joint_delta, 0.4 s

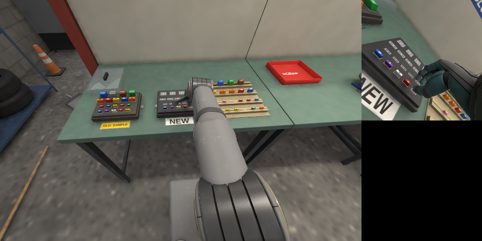R joints 50 -24 54 122 25 30 -10, 458 78 75, 11 -3 -99, 99 1 11, 13, tips 13 27 104, 21 53 105, 5 53 105. Torso joints 403. Base. Camera 14 153 505, 62 -5 -78, -8 -100 0

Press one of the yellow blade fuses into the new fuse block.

R444554270507565533271501t500499500i499500500m500500500 B500500500
